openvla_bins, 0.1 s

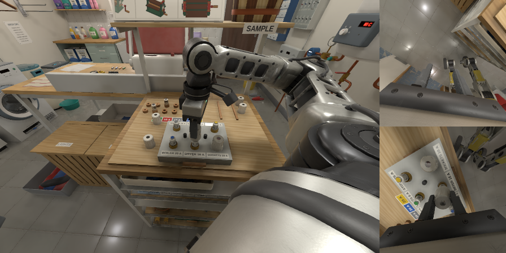R 19 11 403, 0 75 66, -27 64 -72, 36. L -354 168 200, 0 75 66, 93 -24 28, 50. Base. Head -40 41. Camera 401, 0 -75 -66

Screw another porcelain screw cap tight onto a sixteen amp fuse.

128 133 132 128 128 128 70 128 128 128 128 128 128 117 128 128 128 128 128
